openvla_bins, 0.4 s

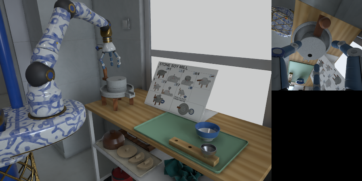R -160 -164 1321, 11 94 31, 84 -26 47, 89, tips 0 -52 147, 45 26 147, -46 27 147. Base. Camera 521, -4 -95 -32

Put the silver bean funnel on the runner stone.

180 148 73 129 170 120 170 128 128 128 128 128 128 129 128 128 128 128 128
